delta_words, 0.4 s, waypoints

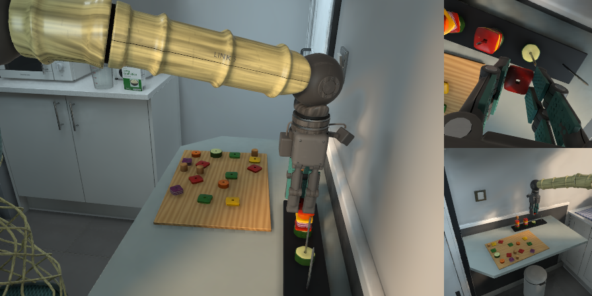R 154 375 570, -1 100 2, -9 2 -100, 33. Camera 525, 0 43 90, 100 -1 0

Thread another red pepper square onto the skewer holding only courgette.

R right 42 near 24 tipnear 1 cw 4 close 2
